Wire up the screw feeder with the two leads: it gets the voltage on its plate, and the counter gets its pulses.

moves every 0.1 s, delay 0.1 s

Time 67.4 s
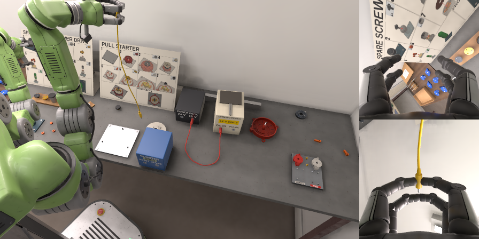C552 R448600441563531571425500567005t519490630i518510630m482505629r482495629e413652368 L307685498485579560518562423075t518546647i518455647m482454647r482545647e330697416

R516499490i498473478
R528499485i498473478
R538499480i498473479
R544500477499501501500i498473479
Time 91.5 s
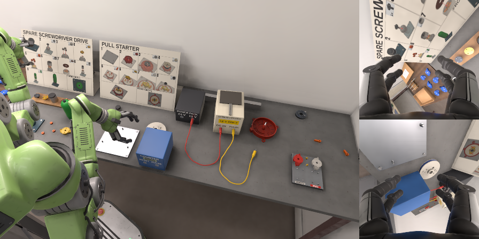C552 R439723403554583515528466590075t519455646i518546647m482546646r482454646e420689321 L307685498485579560518562423075t518546647i518455647m482454647r482545647e331697416

R502524479491497498500
R504519486495498499500
R505514492498499500500
R504508496
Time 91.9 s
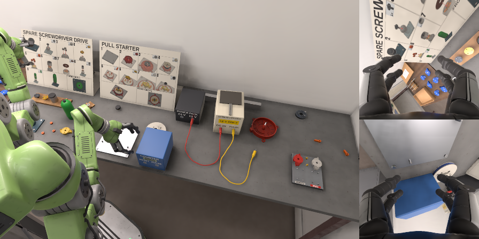C552 R440730398554583511525472593075t519455646i518546647m482546646r482454646e421691316 L307685498485579560518562423075t518546647i518455647m482454647r482545647e331697416

R502503498
hold
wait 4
R501500498
hold
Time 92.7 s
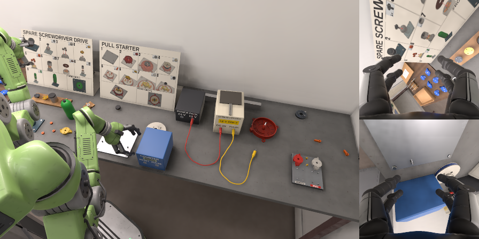C552 R441731397554583510525472593075t519455646i518546647m482546646r482454646e421692316 L307685498485579560518562423075t518546647i518455647m482454647r482545647e331697416

hold
hold
R506499498
R511499497499500500500e501504499
R513500496e501507499 Le500501500
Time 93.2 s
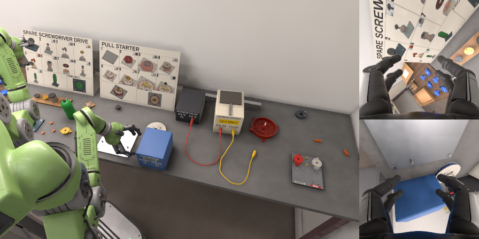C552 R443731397554583510525472593075t519455646i518546647m482546646r482454646e421692316 L307685498485579560518562423075t518546647i518455647m482454647r482545647e331697416

R514500496499500500500
R515499496499500500500
R518499494
R524500493498500500500
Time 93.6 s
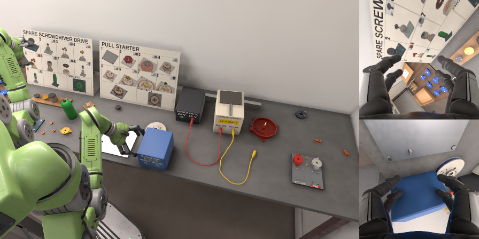C552 R449731396554584509525474593075t519455646i518546647m482545646r482454646e422694315 L306685498485579560518562423075t518546647i518455647m482454647r482545647e330697416

R529500492497500500500
R531501492
R531501493499500500500m500500501r500501501
R531500494498500501500
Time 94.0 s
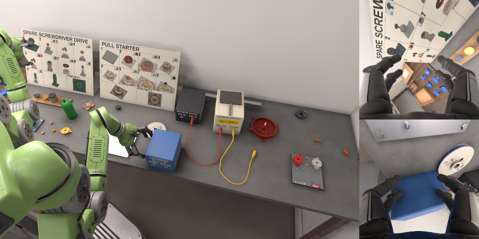C552 R458731394553584507525476594075t519455646i518546647m482546646r482454646e423695314 L307685498485579560518562423075t518546647i518455647m482454647r482545647e331697416

R532500496
R532501497
R531500497499499500500
R531500497499499501500
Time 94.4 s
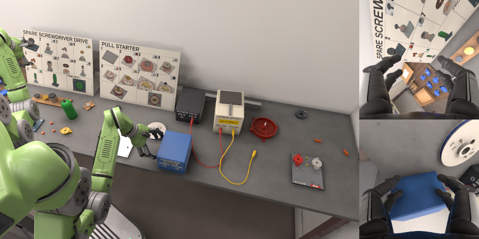C552 R470731392552585506525479594075t519455646i518546647m482545647r482454647e424695315 L307685498485579560518562423075t518546647i518455647m482454647r482545647e331697416

R531500498500499501500m500502500r500502500
R531500499500499500500
R530500499500498500500r500503500
R529500499m500502500
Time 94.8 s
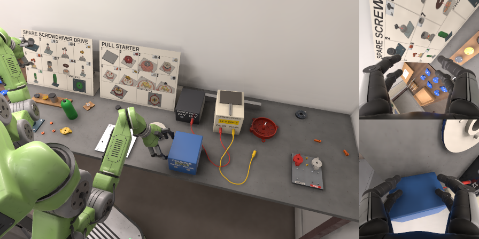C552 R482731392550586505524480595075t519455646i518546647m482545647r482452647e427696318 L307685498485579560518562423075t518546647i518455647m482454647r482545647e331697416

R527499499500499500500r500504500
R524499498m500502500r500505500
R522500498
R521500499500499499500
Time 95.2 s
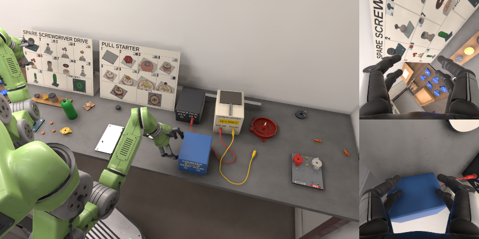C552 R492731392549587506524481595075t519455646i518546647m482546647r482454646e429696321 L307685498485579560518562423075t518546647i518455647m482454647r482545647e331697416

R521500499
R520499498r500504501
R518500498
R512500498r500504501
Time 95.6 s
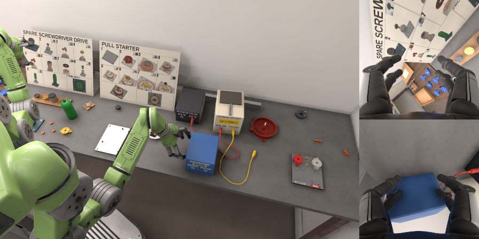C552 R499731392549587506523481595075t519455646i518546647m482546647r482454646e432696323 L307685498485579560518562423075t518546647i518455647m482454647r482545647e331697416

R507500498
hold
hold
R503500499500499500500r500503500
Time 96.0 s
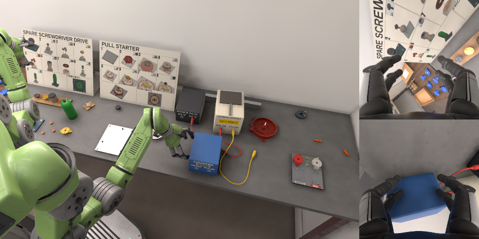C552 R500731391549587506523481595075t519455646i518546647m482546647r482455647e432696324 L307685498485579560518562423075t518546647i518455647m482454647r482545647e331697416

hold
Rm500499500
Rr500503500
hold
R505500499
R511500500r500503500
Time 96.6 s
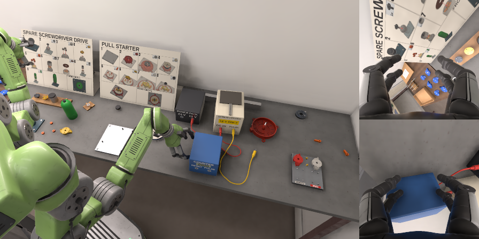C552 R501731392549587506523481595075t519455646i518546647m482546647r482454647e432696324 L307685498485579560518562423075t518546647i518455647m482454647r482545647e331697416

R516500500r500503500
R518500500
R514500499
Rm500501500
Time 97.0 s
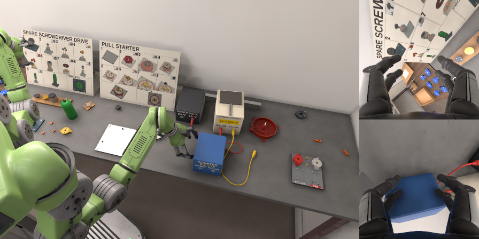C552 R506731392549587505523481595075t519455646i518546647m482545647r482454646e435696326 L307685498485579560518562423075t518546647i518455647m482454647r482545647e331697416

R504500499
R503500499
hold
R499494500t500506495i500494495m500494494r500507495 L504498498500501500500t500495500i500505500m500505500r500495500
R494485501t500510490i500489488m500489487r500512487 L512495498500504501500t500489500i500511500m500511500r500489500
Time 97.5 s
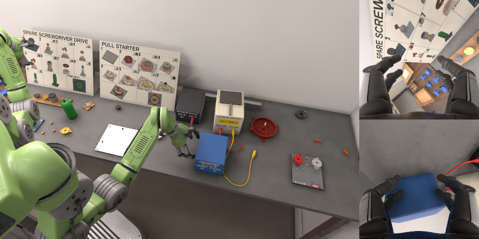C552 R506730392549587505523481595075t519455646i518546647m482545646r482455646e435696326 L307685498485579560518562423075t518546647i518455647m482455647r482545647e331697416

R491478501502500501500t500513485i500487485m500487485r500512485 L523492498499508503500t500489500i500512500m500512500r500488500
R492474500505504503500t500511489i500489489m500489490r500510489e501495503 L534490500499512505500t500488500i500512500m500512500r500488500
R496473499508507505500i500491494m500491495r500508495e505498506 L543489500499515506500t500488500i500512500m500512500r500488500
R501474499511509507500i500497498m500497498r500503498e508496505 L547489500499517506500t500491498i500512498m500512498r500488498e511496501
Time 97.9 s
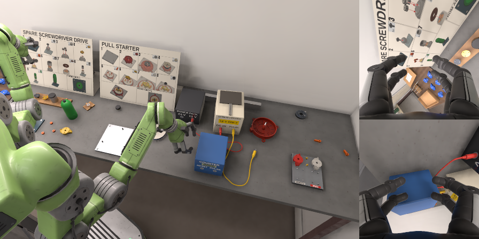C552 R503721393547588508527477593044t519470632i518530632m482530632r482470631e435694327 L319682498490579561504562421049t518532647i518467647m482467647r482533647e336694416

R505475498512510508500t500502499i500496499m500496499r500504499e509494504 L549489499499518506500t500498500i500502500m500502500r500498500
R506475497512510508500t500502501i500499500m500499500r500501500 L549489498499518506500t500498500i500502500m500502500r500498500
R507477496512510508500t500499503i500490497m500490497r500509497e511495503 L549489496499518506500t500488497i500515496m500515496r500485496
R510481496512510508500t500503500i500499500m500499500r500501500 L547490494500518507500t500498500i500501500m500501500r500499500
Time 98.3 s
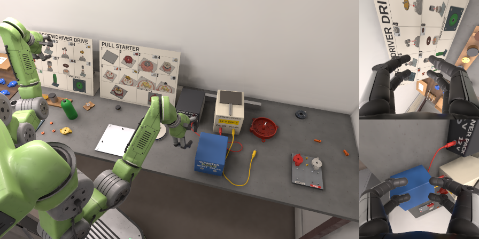C552 R505710393539590518543465583038t519473632i518526631m482526631r482474630e439691328 L340677497498579561477559423036t518526647i518474646m482474646r482526646e344691416

R514484496513510508500 L547490492500518506500
R517488495513510508500e514496500 L547491491500518506500i500493502m500493502r500507502
R520491494512510508500 L546491490501518506500
R524495494512510508500 L546491489501518506500t500501500
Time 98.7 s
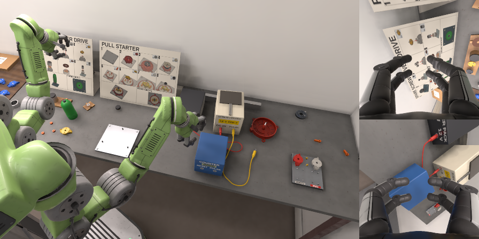C552 R511704391533590530559456567034t519475631i518525630m482524630r482476630e445689328 L361674494506579561451556433032t518524646i518476646m482476646r482524646e352688413

R527498494513511508500 L545492487501518506500
R530501493513511508500 L545493486501518506500
R531503493512510508500 L545494486502518506500
R531503493512510507500 L544494485502518506500
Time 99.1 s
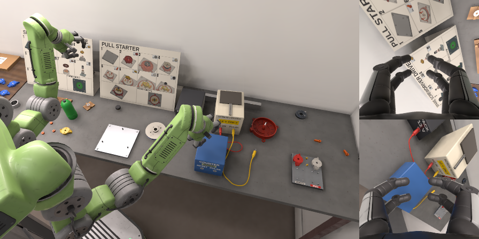C552 R525704389526586543576454546034t519475631i518525631m482525630r482475630e452688326 L384670488516579560428550453033t518525646i518475646m482475646r482525646e360685411

R531503493513510507500 L543495484502518505500
R530503493513510507500 L542495483502518505500
R530503493513511507500 L541496482502518505500
R529505494513511507500 L541497481503518505500
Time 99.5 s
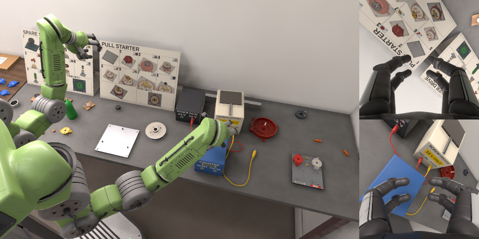C552 R537705387524581553586456528034t519475631i518525631m482525630r482475630e459687324 L401669481524579557415545473033t518525646i518475646m482475646r482525646e367683408

R528507495512510507500 L541498480503518505500
R527508496512510507500 L541498479503518505500
R527510497513511507500 L540499478503517505500
R527514497513511507500 L539500478503517505500
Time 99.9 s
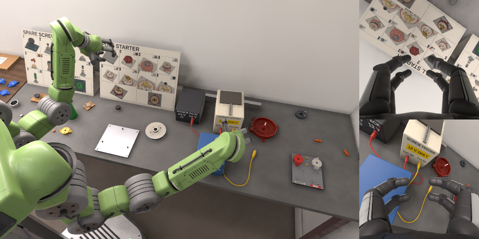C552 R550708385525573564593464506034t519475631i518525631m482525630r482475630e466688321 L419668472532578553408538498033t518525646i518475646m482475646r482525646e374683404

R527517498512511507500 L539500477504517504500
R527520500512511507500 L539501476504517504500
R526522501512511507500 L539503475504517504500
R524524502512511507500 L539503474504517504500
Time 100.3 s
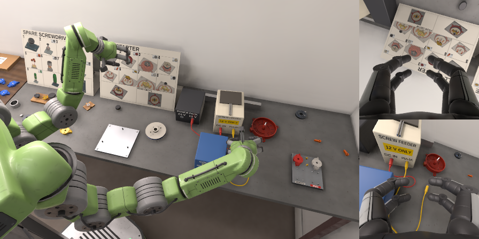C552 R564717385528562573596478482034t519475631i518525631m482525630r482475630e472689320 L439669460540578548408530527033t518525646i518475646m482475646r482525646e381683401

R523526502513511506500 L538503472504517504500
R522526503513510506500 L537504471504517504500
R519524503511509506500 L537504470504517503500
R515521503509508505500 L537505469505517503500
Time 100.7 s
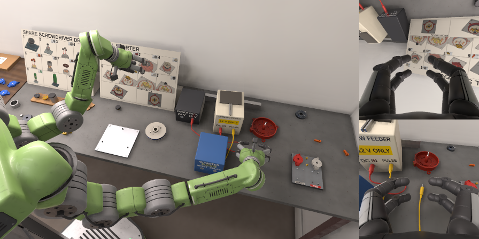C552 R573726385532552579594491467034t519475631i518525631m482525630r482475630e478691320 L454671449545578543415522548033t518525646i518475646m482475646r482525646e388683396

R508520503506507504500 L536506467505517503500
R503518504504505502500 L535505466505517503500
R499513504503503501500 L534506464505517502500
R498506503 L534507463505517502500
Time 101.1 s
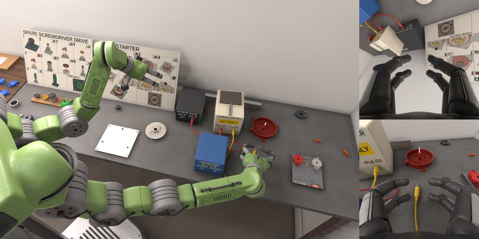C552 R577735387537547580591500459034t519475631i518525631m482525630r482475630e480692320 L471673434551578537429513570033t518525646i518475646m482475646r482525646e394684390

L534507461505516502500
L533507459505516502500
L531507460505516502500
L528508463504514501500
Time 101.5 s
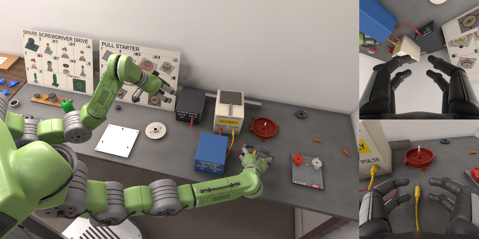C552 R577736387537546580591500458034t519475631i518525631m482525630r482475630e479693320 L486677417556577530448505585033t518525646i518475646m482475646r482525646e400684383

L523508471503511500500
L518509483502507500500
L511507493501504500500
R499499500 L504503498
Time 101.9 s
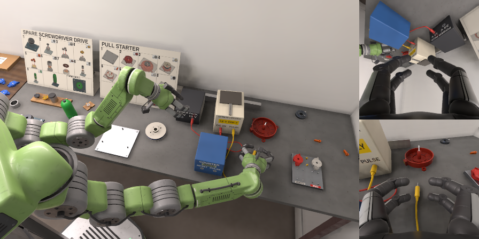C552 R577736387537546580591500458034t519475631i518525631m482525630r482475630e479693320 L496681406558577525460500592033t518525646i518475646m482475646r482525646e403684380

hold
hold
hold
hold
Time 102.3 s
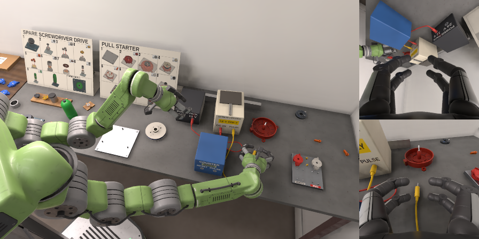C552 R578736387537546580591500458034t519475631i518525631m482525630r482475630e480693320 L497681406559577525461500592033t518525646i518475646m482475646r482525646e403685380

hold
R497498501 L497499501
hold
hold
hold
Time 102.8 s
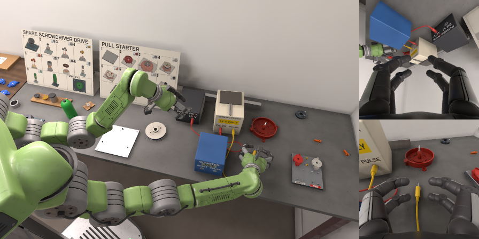C552 R577736388537546580591500458034t519475631i518525631m482525630r482475630e479693320 L497681406559577525461500592033t518525646i518475646m482475646r482525646e403685380

hold
R497504502501501500500t500504499i500495500m500495500r500505500
R496509504501502500500
R496510504500502500500
